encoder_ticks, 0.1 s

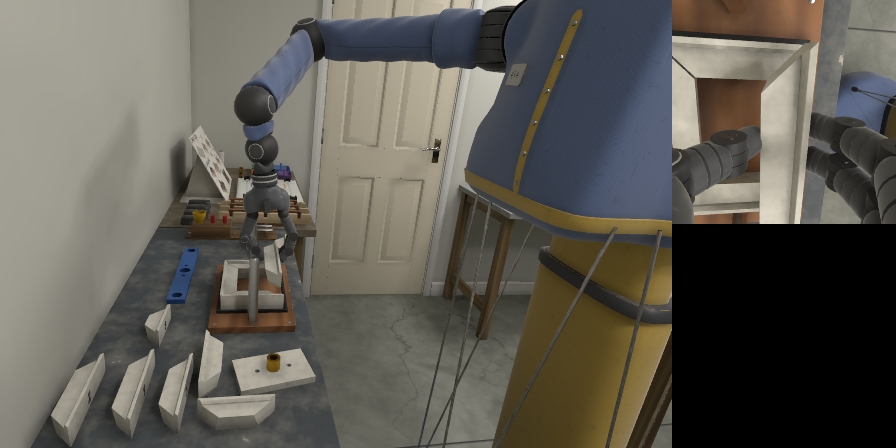R joints 90 49 -116 116 -69 -5 -23, 588 -281 115, -12 0 -99, -99 3 12, 28, tips 0 -26 176, 15 24 177, -15 25 178. Torso joints 897. Camera 671 725 551, -22 -92 -33, -97 20 9
3071,2600,731,3369,1258,1992,1790,28,0,-26,176,15,24,177,-15,25,178,897

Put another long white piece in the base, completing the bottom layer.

3065,2598,731,3372,1259,1992,1794,14,0,-2,166,15,4,171,-15,4,171,898
